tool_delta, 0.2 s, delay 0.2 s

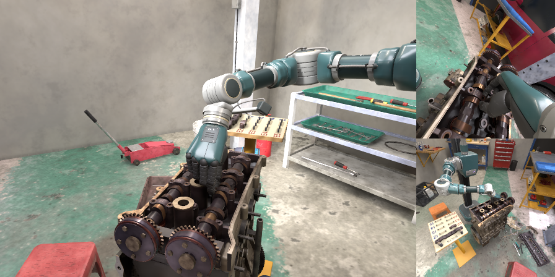R 15 342 558, 0 100 0, -33 0 -95, 4, tips 15 32 124, 16 59 126, 7 44 67, -10 40 59, -21 40 54. Base. Camera 1102, 0 37 93, 100 -1 0

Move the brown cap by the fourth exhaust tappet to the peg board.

R500484459500500507496t501511497i502489496m500500497r500501497l500500499 B500500500
